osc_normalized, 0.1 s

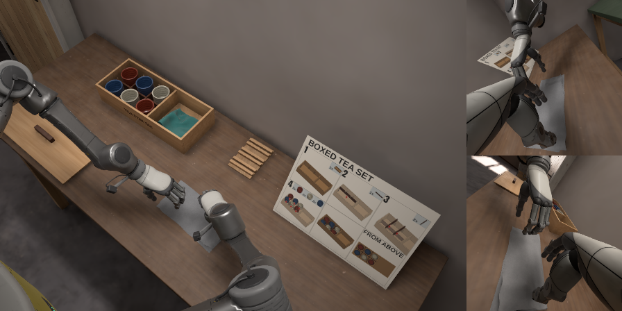R 615 -85 81, 5 7 -100, 45 89 8, 67, tips 12 9 134, 25 92 135, 7 92 135, -12 93 131. L 559 60 80, 5 -6 -100, -45 89 -7, 67, tips 12 -10 134, 25 -92 135, 7 -93 135, -11 -93 131. Base. Camera 224 -554 1300, 41 38 -83, 66 -75 -2

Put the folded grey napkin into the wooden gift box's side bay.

[0.036, 0.029, -0.002, -0.009, 0.003, 0.093, -0.37, 0.000, 0.000, 0.000, 0.000, 0.000, 0.000, 0.000, 0.000, 0.000, 0.000, 0.000, 0.000, 0.001, -0.031, 0.002, 0.013, 0.004, -0.088, -0.36, 0.000, 0.000, 0.000, 0.000, 0.000, 0.000, 0.000, 0.000, 0.000, 0.000, 0.000, 0.000, 0.000, 0.000, 0.000]
